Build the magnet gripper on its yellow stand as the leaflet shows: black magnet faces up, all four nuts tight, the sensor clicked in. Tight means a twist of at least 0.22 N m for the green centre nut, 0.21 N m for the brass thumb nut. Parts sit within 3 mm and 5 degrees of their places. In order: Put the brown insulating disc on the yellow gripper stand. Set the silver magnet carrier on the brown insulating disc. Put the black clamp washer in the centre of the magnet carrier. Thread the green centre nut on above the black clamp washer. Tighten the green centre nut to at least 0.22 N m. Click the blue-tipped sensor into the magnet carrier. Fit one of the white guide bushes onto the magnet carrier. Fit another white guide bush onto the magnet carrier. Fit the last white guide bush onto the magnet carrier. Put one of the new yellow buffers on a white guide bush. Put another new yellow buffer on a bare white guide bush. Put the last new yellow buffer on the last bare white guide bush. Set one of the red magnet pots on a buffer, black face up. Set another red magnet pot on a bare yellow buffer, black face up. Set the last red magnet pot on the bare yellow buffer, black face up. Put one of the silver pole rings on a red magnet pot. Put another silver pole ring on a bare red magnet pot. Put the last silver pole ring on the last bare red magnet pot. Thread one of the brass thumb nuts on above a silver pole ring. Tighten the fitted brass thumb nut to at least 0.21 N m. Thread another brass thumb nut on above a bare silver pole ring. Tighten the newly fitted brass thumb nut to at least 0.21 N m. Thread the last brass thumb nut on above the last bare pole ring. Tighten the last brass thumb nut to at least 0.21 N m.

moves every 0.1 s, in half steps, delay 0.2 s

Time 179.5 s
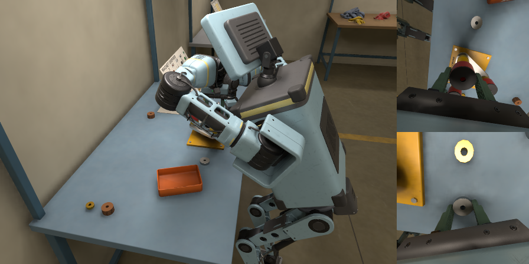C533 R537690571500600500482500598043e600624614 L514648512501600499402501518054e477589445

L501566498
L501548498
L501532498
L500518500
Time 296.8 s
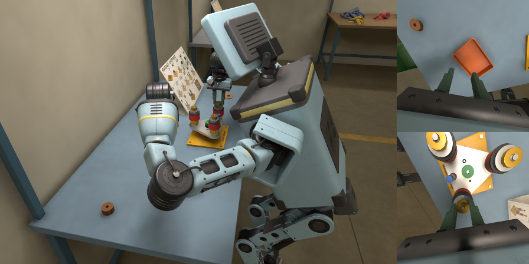C533 R521652543500600500408499540028e565607605 L466643438500600500568500573040e479614367

R498502499499604502500
R498502499500606500500e504482495
R498502499500606500500
R498502499500604500500e505482497
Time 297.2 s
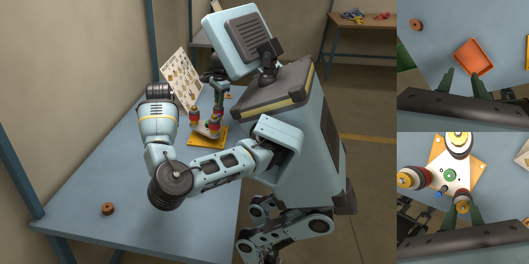C533 R521652543500600500463500593028e566604605 L466643438500600500568500573040e479614367

R498502499500604500500
R498502499500606500500
R498502499500606500500e508478496
R497502500500604500500
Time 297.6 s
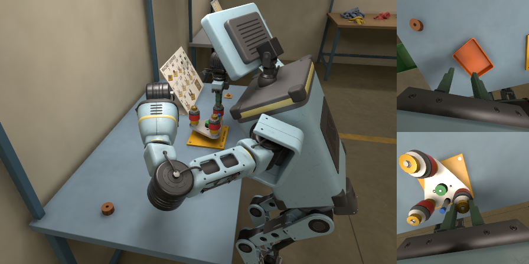C533 R521652543500600500539500592028e567600604 L466643438500600500568500573040e479613367

R497502500500602500500
R499502502502604501500
R499502502500604500500e506478492
R499502502500604500500
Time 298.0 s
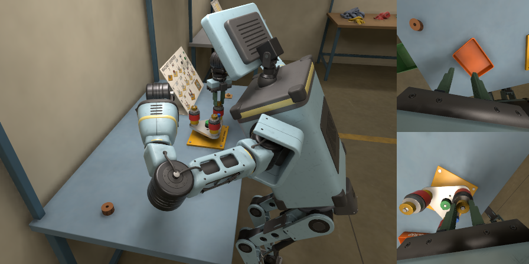C533 R521652543499600500592501538028e569596603 L466643438500600500568500573040e479614367

R499502502500596500510
R499502502500560500508
R500500500500522500500
hold
